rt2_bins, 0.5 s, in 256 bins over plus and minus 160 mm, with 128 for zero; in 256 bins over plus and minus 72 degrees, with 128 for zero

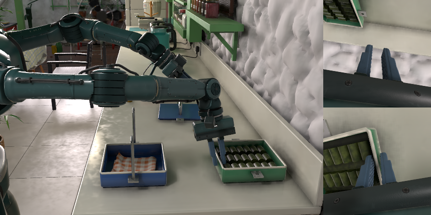R 635 -376 47, 9 -25 -96, -93 32 -18, 14. L 671 -153 203, 66 -37 -66, 49 87 1, 18. Base. Camera 127 -1140 534, 37 86 -34, 92 -39 0

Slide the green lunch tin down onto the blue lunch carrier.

0 116 132 128 130 132 128 224 128 128 128 128 128 128 213 128 128 128
